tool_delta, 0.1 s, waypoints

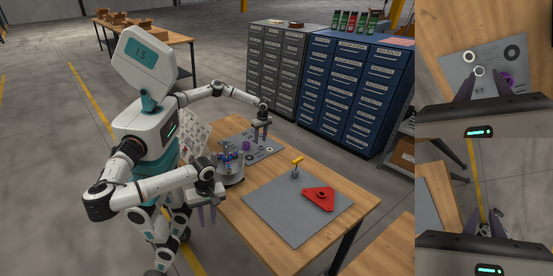R -35 761 577, 0 100 0, -96 0 -27, 30. L 304 925 1324, -1 100 0, -90 -1 -44, 52. Base. Camera 1789, -3 56 83, 100 5 0

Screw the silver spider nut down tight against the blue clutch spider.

R500500500502500500500 L495484509501500491500 B500500500
